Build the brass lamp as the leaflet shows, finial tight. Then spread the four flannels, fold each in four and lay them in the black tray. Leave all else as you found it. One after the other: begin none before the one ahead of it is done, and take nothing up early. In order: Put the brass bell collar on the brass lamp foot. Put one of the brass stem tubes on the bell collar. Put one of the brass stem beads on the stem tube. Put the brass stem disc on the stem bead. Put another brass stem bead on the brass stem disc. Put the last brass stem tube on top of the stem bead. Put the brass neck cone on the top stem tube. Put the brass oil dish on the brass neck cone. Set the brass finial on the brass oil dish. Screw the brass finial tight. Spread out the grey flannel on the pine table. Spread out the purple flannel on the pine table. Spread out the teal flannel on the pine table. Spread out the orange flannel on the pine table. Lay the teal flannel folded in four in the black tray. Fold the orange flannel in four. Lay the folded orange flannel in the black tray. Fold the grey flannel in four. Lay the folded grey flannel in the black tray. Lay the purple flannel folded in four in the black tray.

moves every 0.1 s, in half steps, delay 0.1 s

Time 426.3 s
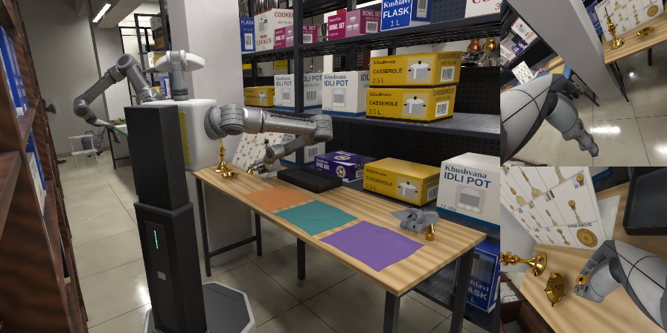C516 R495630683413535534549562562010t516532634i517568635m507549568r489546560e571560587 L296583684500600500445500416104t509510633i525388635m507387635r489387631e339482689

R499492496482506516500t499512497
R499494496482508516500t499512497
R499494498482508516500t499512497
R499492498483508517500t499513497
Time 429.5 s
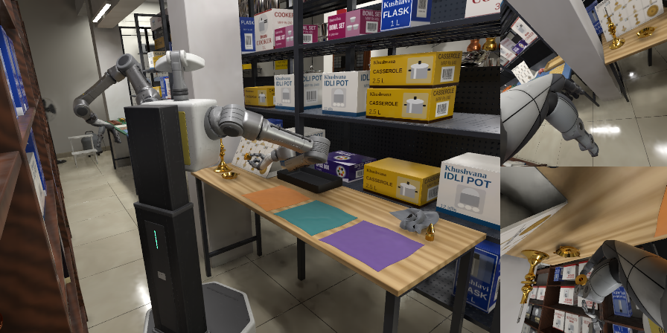C516 R494616684424475560452584475010t516532634i517568635m507549568r489546560e566584578 L296583684500600500445500416104t509510633i525388635m507387635r489387631e339482689

R499480496490504523500t498512497
R499482498489502521500t498512497
R497482499489502521500t498512497
R497480497490504523500t498512497
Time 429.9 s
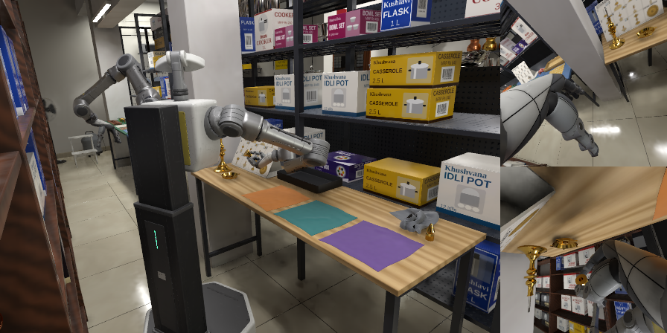C516 R494612685430469565438572469010t516532634i517568635m507549568r489546560e565587577 L296583684500600500445500416104t509510633i525388635m507387635r489387631e339482689

R497480497490504523500t498512497
R499480496492504523500t498512497
R499480496490504523500t498512497
R499480498490502523500t498512496
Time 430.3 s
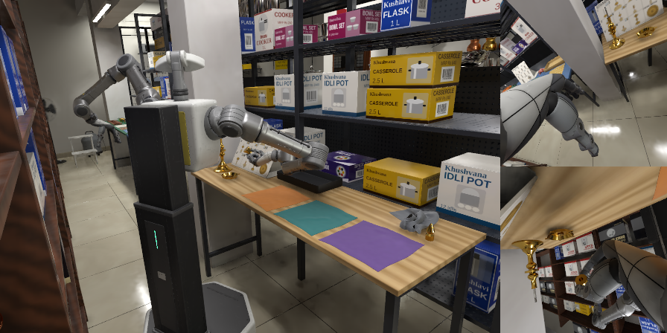C516 R494608685439463569426558466010t516532634i517568635m507549568r489546560e563591575 L296583684500600500445500416104t509510633i525388635m507387635r489387631e339482689

R497480499492502523500t498512496
R497480497492502523500t498512496
R497478497490502523500t497512497
R499478496490504523500t497512497
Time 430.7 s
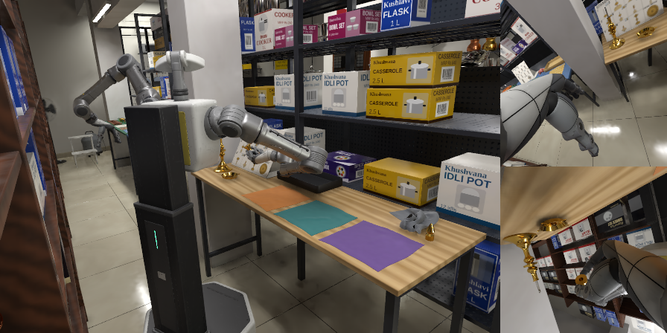C516 R493604685446458573417542463010t516532633i517568635m507549568r489546560e561594574 L296583684500600500445500416104t509510633i525388635m507387635r489387631e339482689

R499478496492504523500t497512497
R499478496492502523500t497512497
R497478499492502523500t497512497e492512497
R497478499492502523500t497512497
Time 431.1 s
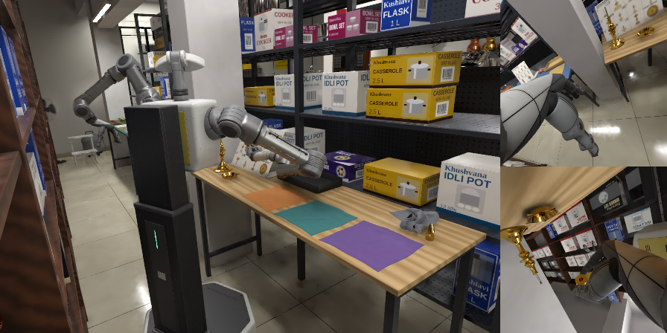C516 R493599685455456578410524462010t516532634i517568635m507549568r489546560e560598572 L296583684500600500445500416104t509510633i525388635m507387635r489387631e339482689

R497478497490502523500t497513496
R499478496492502523500t497513496
R499480496493502520500t497513496
R499486496495502515500t497512497
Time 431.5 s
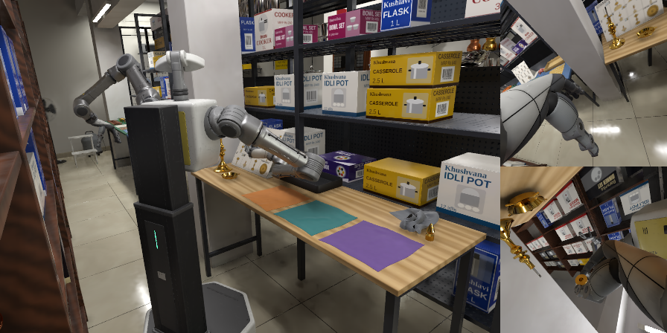C516 R493595685464455582407506462010t516532634i517568635m507549568r489546560e557601570 L296583684500600500445500416104t509510633i525388635m507387635r489387631e339482689

R499490498497502510500t497512497
Rt497512497
Rt497513496
R500498496502500499500t497513496
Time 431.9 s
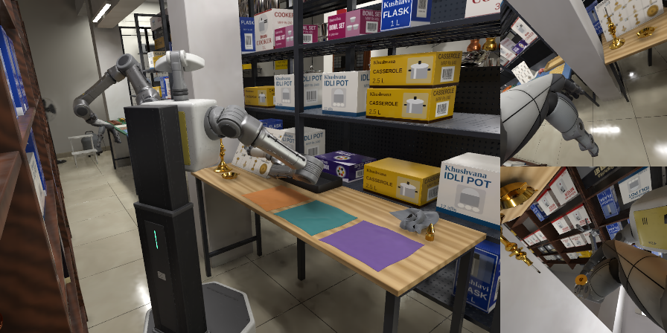C516 R493593686468455583407499463010t515531634i517567635m507549568r489546560e556603569 L296583684500600500445500416104t509510633i525388635m507387635r489387631e339482689

Rt497513496
R497494499504500500500t497513497
R494490500507502502500t497513497
R490486502512502504500t497513497
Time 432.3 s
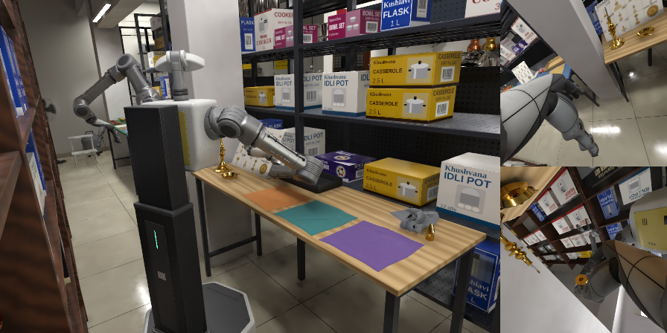C516 R493593686468453582407500464010t515532634i517567635m507549568r489546560e556604570 L296583684500600500445500416104t509510633i525388635m507387635r489387631e339482689

R486482503517502506500t497513496
R484480504519504505500t497513496
R484478504519504505500t497513496
R484478504520502507500t497513496
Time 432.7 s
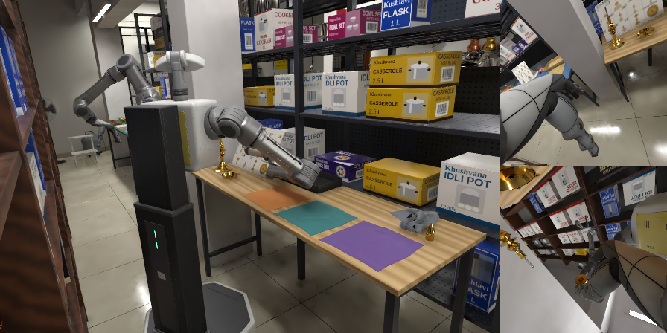C516 R490589687472442576406501466010t515532634i517567635m507549568r489546560e550609573 L296583684500600500445500416104t509510633i525388635m507387635r489387631e339482689

R484480504518504508500t497513496
R481480507517504506500t497512496
R479480513514504503500t497512496
R477482522510504503500t497513497
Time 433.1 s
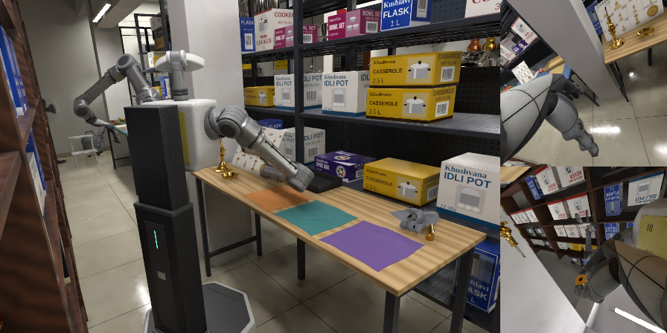C516 R486584688476431568405501468010t516532634i517567635m507549568r489546560e544614578 L296583684500600500445500416104t509510633i525388635m507387635r489387631e339482689

R473484530505504502500t497513497
R471486535t497513497e482502542
R470486538500504500500t497513496e484498541
R470484538500504500500t497513496
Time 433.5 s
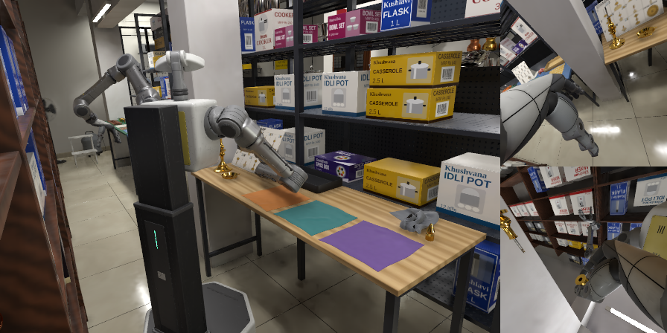C516 R480581696479428566404501470010t515532634i517567635m507549568r489546560e540615586 L296583684500600500445500416104t509510633i525388635m507387635r489387631e339482689

R470484538500504500500t497513496
R470486538500506500500t497512496
R470486538t497512496
R470484538498504501500t497513497
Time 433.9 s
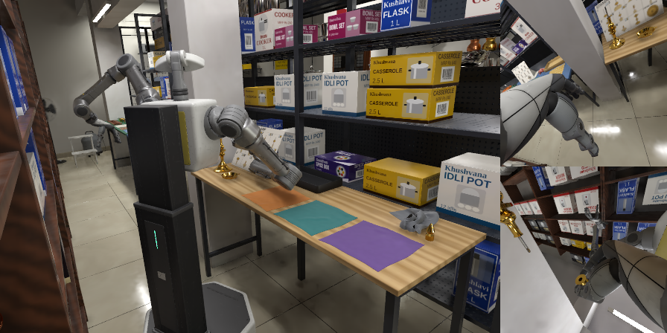C516 R473579705481428566403501474010t516532633i517567635m507549568r489546560e534616595 L296583684500600500445500416104t509510633i525388635m507387635r489387631e339482689

R470484538498504501500t497513497
R470486538499504498500t497513497
R469486536499504498500t497513496
R470486538500506500500t497513496
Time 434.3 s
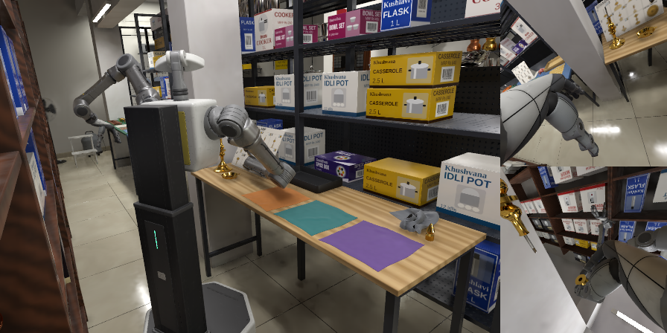C516 R467576714483428567403502477010t515532634i517567635m507549568r489546560e528616603 L296583684500600500445500416104t509510633i525388635m507387635r489387631e339482689

R470486538t497513496
R470488538500504500500t497512497
R471492540498504501500t497512497
R473498541498504501500t497512497
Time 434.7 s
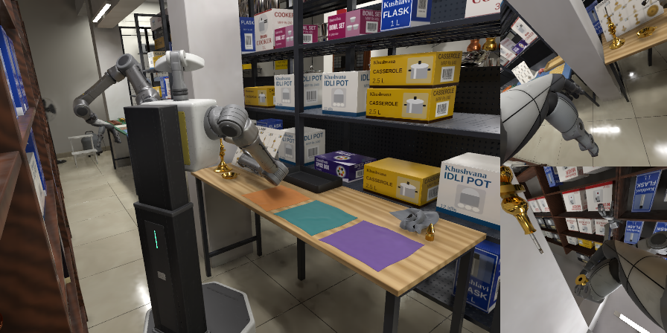C516 R460574724485428568402501480010t515532634i517567635m507549568r489546560e520615612 L296583684500600500445500416104t509510633i525388635m507387635r489387631e339482689

R473500541500506500500t497513496e468486538
R473504541t497513496e468486538
R473504541499504498500t497513496
R473504541497504499500t497512497
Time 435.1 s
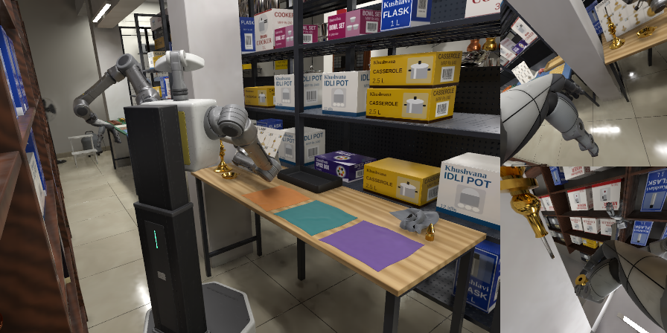C516 R454575733487428568401501483010t516532634i517567635m507549568r489546560e512613620 L296583684500600500445500416104t509510633i525388635m507387635r489387631e340482689

R473502541498504501500t497512497
R475508540500504500500t497512497
R477510539500504500500t497513496e461474537
R482510531t497513496e472474533
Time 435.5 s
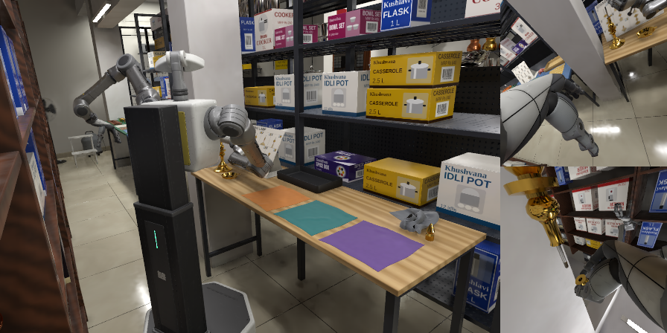C516 R448577743489428568401501486010t515531634i517567635m507549568r489546560e503608628 L296583684500600500445500416104t509510633i525388635m507387635r489387631e340482689

R487506520498502501500t497513496e480478525
R493502509t497512497
R498498501t497512497
Rt497512497
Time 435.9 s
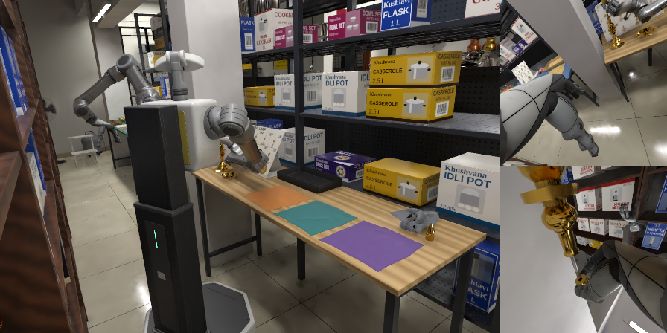C516 R445579748490428569401501487010t515532634i517567635m507549568r489546560e501606631 L296583684500600500445500416104t509510633i525388635m507387635r489387631e340482689

Rt497513496
Rt497513496
R501498497497500499500t497513496
Rt497512497e509494501
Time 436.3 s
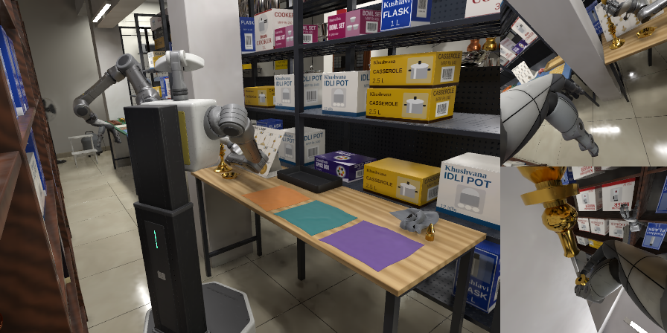C516 R446579748490428569401501487010t516532634i517567635m507549568r489546560e501606631 L296583684500600500445500416104t509510633i525388635m507387635r489387631e339482689

R500498496494500500500t497512497
R500498496491500499500t497512497e514496499
R500498496489500500500t497513496
R501498497489500500500t497513496
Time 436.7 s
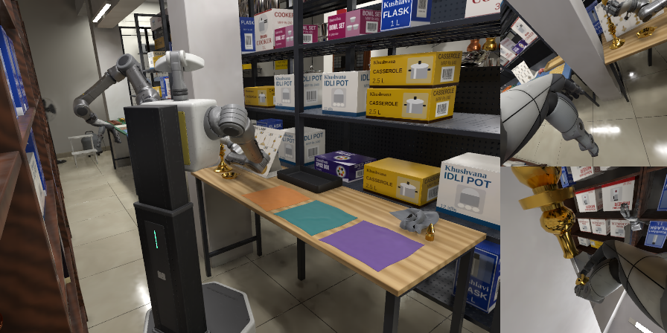C516 R446580748490432573401501487010t515531634i517567635m507549568r489546560e505606630 L296583684500600500445500416104t509510633i525388635m507387635r489387631e340482689

R499500498489500500500t497513496
R499500498491500499500t497512497
R501500497491500499500t497512497
R501500497494500500500t497512497
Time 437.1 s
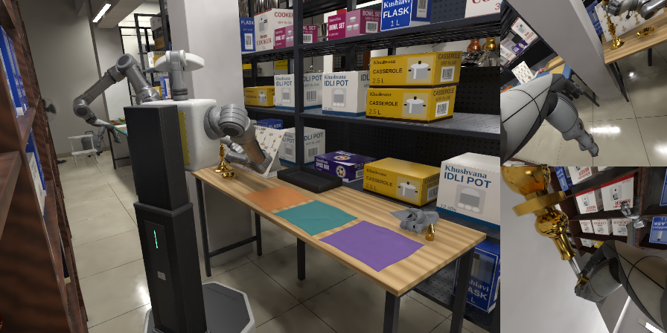C516 R445580748490438578401500487010t515531634i517567635m507549568r489546560e506607628 L296583684500600500445500416104t509510633i525388635m507387635r489387631e339482689

Rt497513496
Rt497513496
Rt497513496
Rt496513497
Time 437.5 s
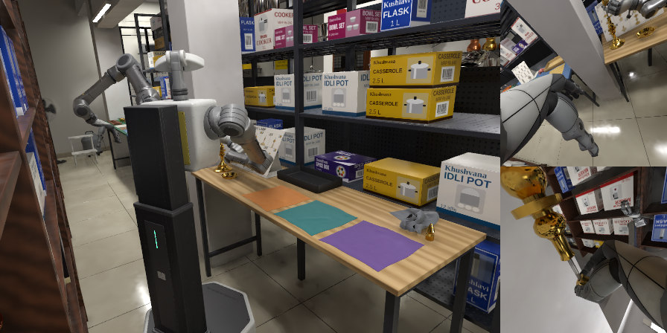C516 R446581748490440579401499487010t515532634i517567635m507549568r489546560e507607628 L296583684500600500445500416104t509510633i525388635m507387635r489387631e340482689

Rt496513497
R501496497491500499500t496513497
R500496496480500497500t496513496
R502494495473500498500t496513496
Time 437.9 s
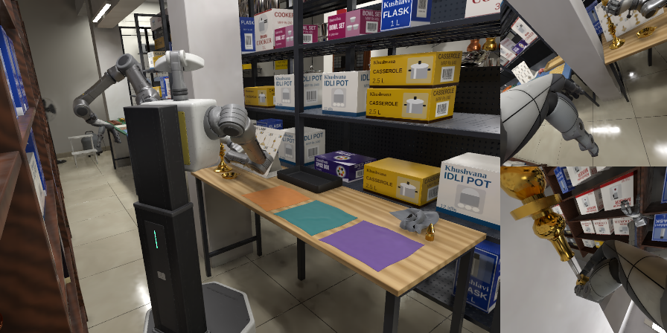C516 R446581748490444582401499487010t515531634i517567635m507549568r489546560e509607627 L296583684500600500445500416104t509510633i525388635m507387635r489387631e340482689

R502494493467498498500t496513496
R502494493464498497500t496512496i502487496
R500492496464500497500t496513496
R500492496464500497500t496513496
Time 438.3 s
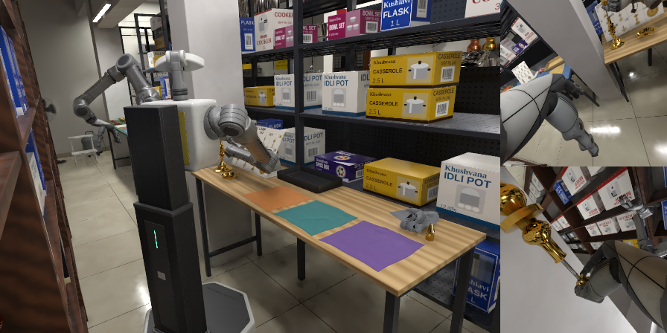C516 R446581748488466593401498487010t515531634i517567635m507549568r489546560e516604626 L296583684500600500445500416104t509510633i525388635m507387635r489387631e339482689

R500492496464498497500t496513496
R500492496466498496500t496513496
R500490496469498497500t496513497
R502492495478498498500t496513497
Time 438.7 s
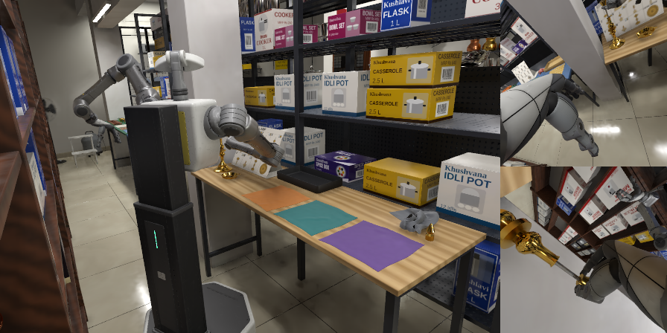C516 R446581748488492599401497487010t515532634i517567635m507549568r489546560e524595629 L296583684500600500445500416104t509510633i525388635m507387635r489387631e339482689

Rt496513496
R499496496500500500500t496513496
Rt496513496
Rt496513496
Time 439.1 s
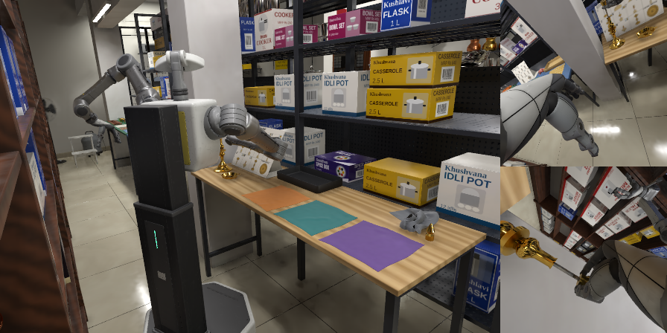C516 R446581748487499599401497487010t515531634i517567635m507549568r489546560e526593630 L296583684500600500445500416104t509510633i525388635m507387635r489387631e339482689

R501494497493500498500t496513496
R501492497484500498500t496513496
R501492497485500500500t496513496
R503496497487500501500t496513496
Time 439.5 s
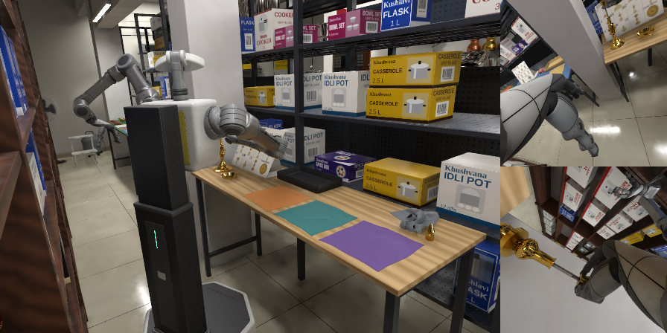C516 R446581748487506599401497487010t515531634i517567635m507549568r489546560e528588632 L296583684500600500445500416104t509510633i525388635m507387635r489387631e339482689

R500498496t496513496
R500500496497498499500t496513496
Rt496513497
R501500497t496513497
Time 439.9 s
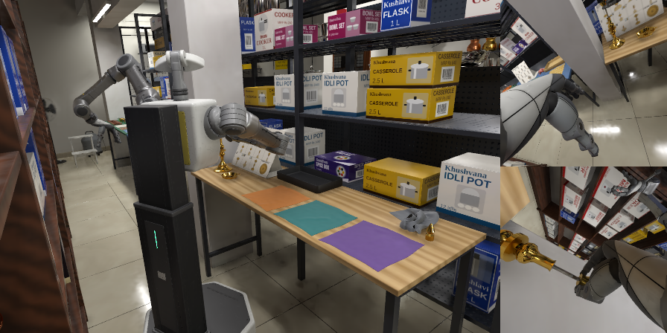C516 R446581748487511599401496487010t515531634i517567635m507549568r489546560e529585632 L296583684500600500445500416104t509510633i525388635m507387635r489387631e339482689

Rt496513496
R500498496t496513496
Rt496513496
Rt496513496
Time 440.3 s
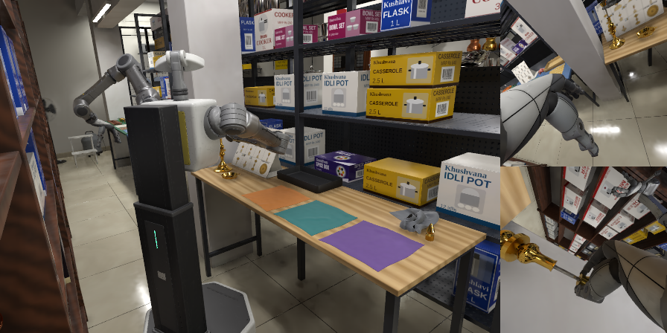C516 R446582748486511598401496487010t515531634i517567635m507549568r489546560e529585632 L296583684500600500445500416104t509510633i525388635m507387635r489387631e339482689

Rt496513496
Rt496513496
Rt496513496
R500496496t496513496
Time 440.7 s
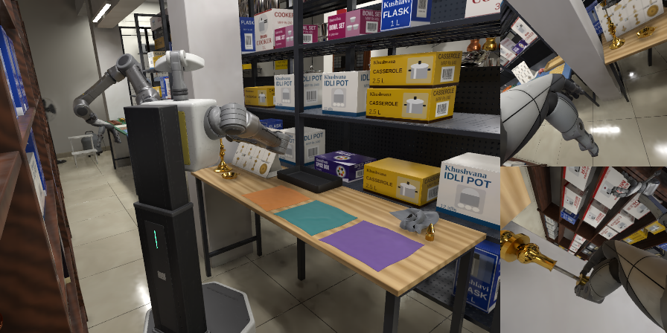C516 R446582748486511598401496487010t515531634i517567635m507549568r489546560e529585632 L296583684500600500445500416104t509510633i525388635m507387635r489387631e339482689

Rt496513496
Rt496513496
Rt496513497
Rt496513497
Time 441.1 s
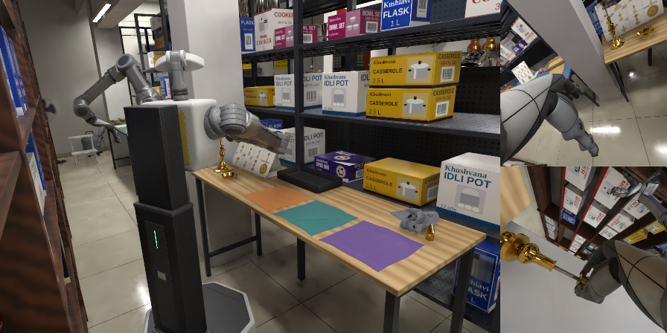C516 R446582748486511598401496487010t515531634i517567635m507549568r489546560e529585632 L296583684500600500445500416104t509510633i525388635m507387635r489387631e339482689

Rt496513496
R500498496t496513496
R500500496t496513496
R501502497t496513496
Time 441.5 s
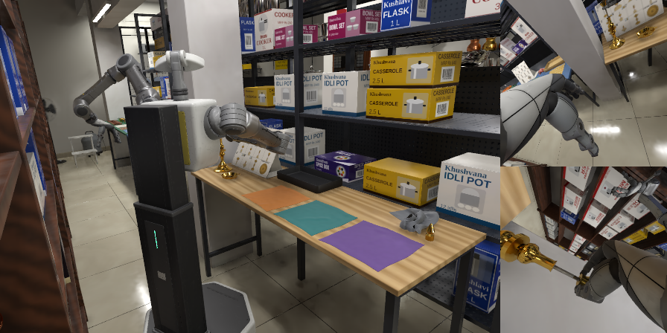C516 R446582748486511598401496487010t515531634i517567635m507549568r489546560e529585632 L296583684500600500445500416104t509510633i525388635m507387635r489387631e339482689

R501504497t496513496
R500504496t496513496
R500502496t496513496
R501500497t496513496
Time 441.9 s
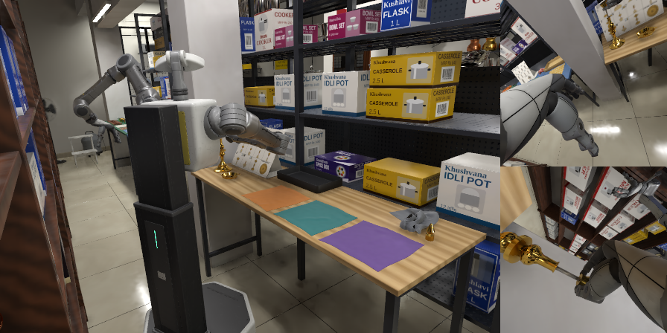C516 R446583748486511598401496487010t515531634i517567635m507549568r489546560e529586632 L296583684500600500445500416104t509510633i525388635m507387635r489387631e339482689

R501500497t496513496
Rt496513496
Rt496513497
Rt496513497
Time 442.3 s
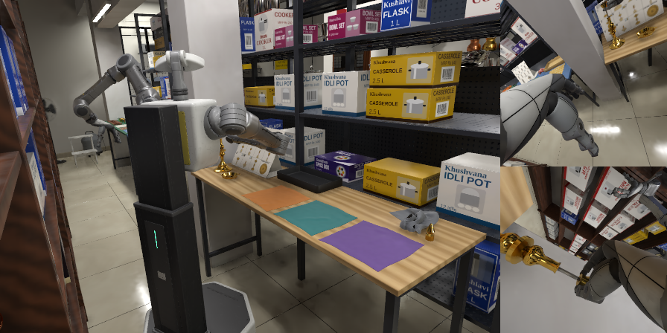C516 R446584748486511598401496487010t515531634i517567635m507549568r489546560e529586632 L296583684500600500445500416104t509510633i525388635m507387635r489387631e339482689

Rt496513496
R500498496t496513496
R500502496t496513496
R500508496t496513496
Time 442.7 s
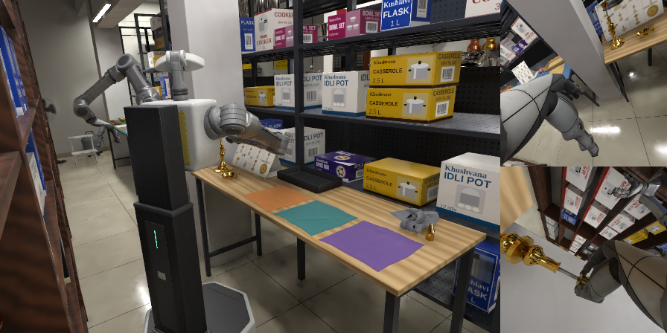C516 R446584748486511598401496487010t515531634i517567635m507549568r489546560e529587632 L296583684500600500445500416104t509510633i525388635m507387635r489387631e339482689

R501514497t496513496
R501518497t496513496
R499522498t496513496
R499520496t496513496
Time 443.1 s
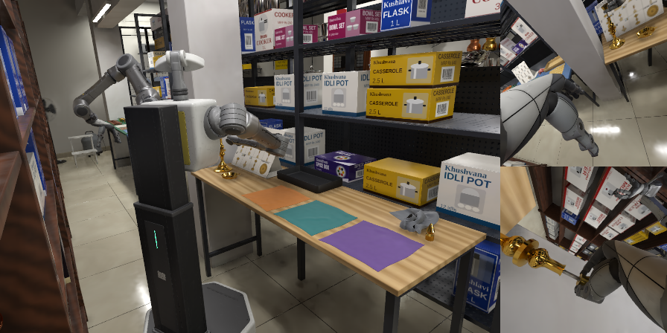C516 R446588748486511598401496487010t515531634i517567635m507549568r489546560e528589631 L296583684500600500445500416104t509510633i525388635m507387635r489387631e339482689

R500520496t496513496
R500520496t496513497
R500520496t496513497
R500518496t496513496
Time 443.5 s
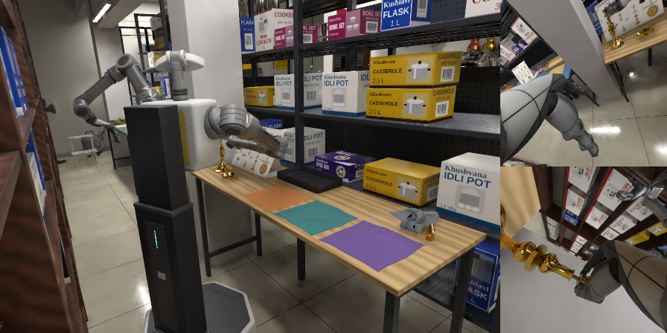C516 R446593748486511598401496487010t515531634i517567635m507549568r489546560e527591630 L296583684500600500445500416104t509510633i525388635m507387635r489387631e339482689

R501512497t496513496
R501506497t496513496
Rt496513496
Rt496513496
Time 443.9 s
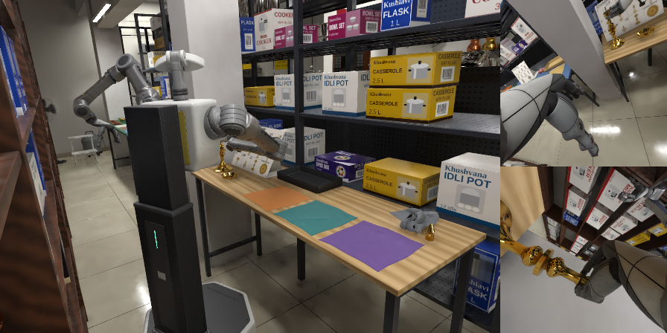C516 R446596748486511598401496487010t515531634i517567635m507549568r489546560e526593629 L296583684500600500445500416104t509510633i525388635m507387635r489387631e339482689

Rt496513496
Rt496513496
Rt497508498i501492498
Rt499501500i500499500
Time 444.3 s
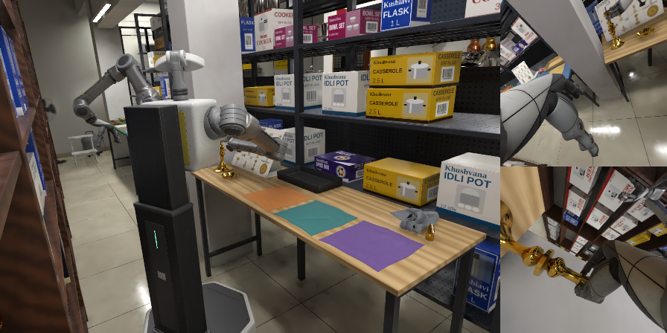C516 R446596748486511598401496487010t515531634i517567635m507549568r489546560e526592629 L296583684500600500445500416104t509510633i525388635m507387635r489387631e339482689

Rt500499500i500501500
hold
Rt500499500i500501500
hold
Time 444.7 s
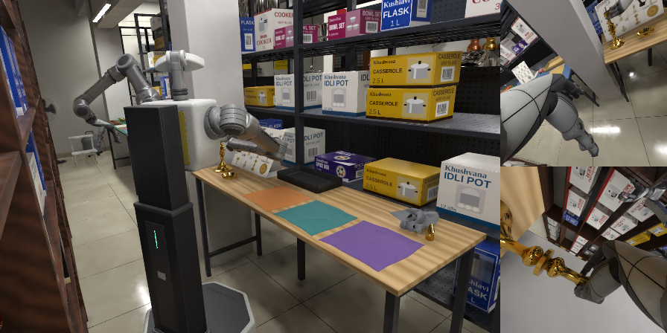C516 R446596748486511598401496487014t515529634i517569636m507549568r489546560e526592629 L296583684500600500445500416104t509510633i525388635m507387635r489387631e339482689

Rt499496500i500504500
Rt499493500i500509500m500499505r500498504
Rt498490500i499511500m500499506r500499506
Rt499494500m499500506r500499507
Rm499500507r500499506
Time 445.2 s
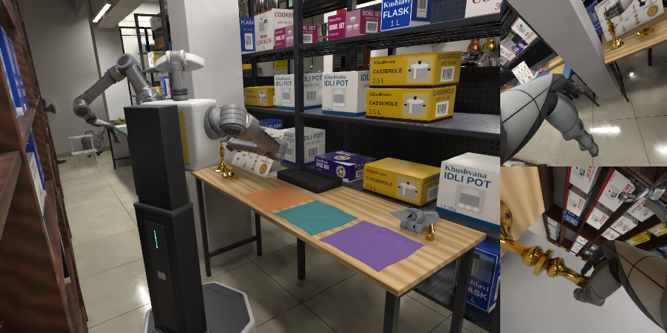C516 R446596748486511598401496487026t514521634i516579636m507548572r489545565e526592629 L296583684500600500445500416104t509510633i525388635m507387635r489387631e339482689

Rr500499505
Ri500501500m500500502
Rm500500502
Rr500500501
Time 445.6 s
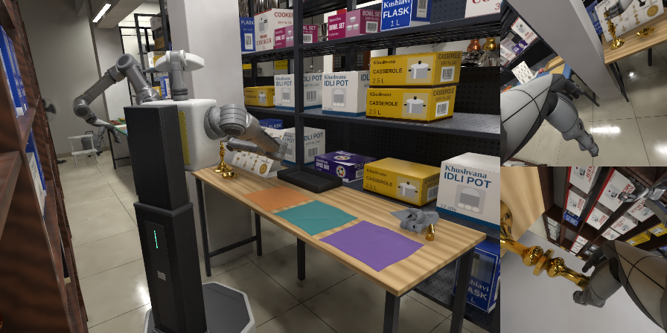C516 R446596748486511598401496487029t514520634i516582636m507547578r489544571e526592629 L296583684500600500445500416104t509510633i525388635m507387635r489387631e339482689

hold
Rm500500501
Rm500500501
hold
R501498491
R504496477
R506494457
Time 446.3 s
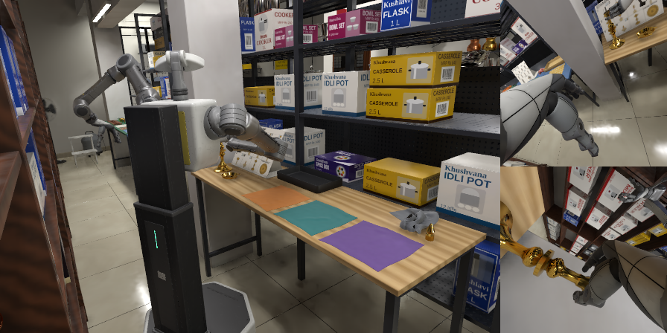C516 R446596746487511599401496487029t514520634i516582636m507547580r489544571e527593628 L296583684500600500445500416104t509510633i525388635m507387635r489387631e339482689

R507492437
R510490427e517542450
R510492427498502501500e514542449
R508496434494504502500
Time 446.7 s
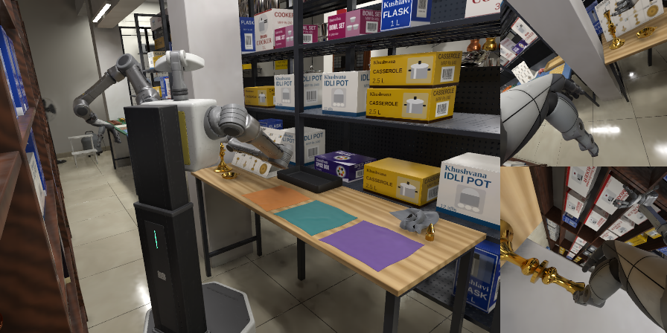C516 R448595732487512599401496488029t514520634i516582636m507547580r489544571e532602617 L296583684500600500445500416104t509510633i525388635m507387635r489387631e339482689

R508502450489506504500
R508508465483508507500
R508514476480512508500
R505516481476514510500
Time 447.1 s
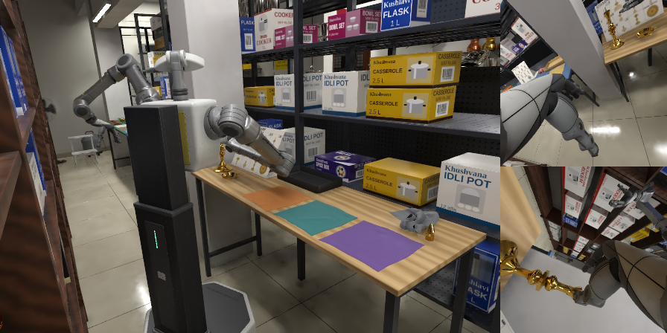C516 R450597723493523597401490495029t514520634i516582636m507547580r489544571e531608611 L296583684500600500445500416104t509510633i525388635m507387635r489387631e339482689

R506516483474514510500
R506516483473514508500
R506516483475514508500
R506516483476514510500
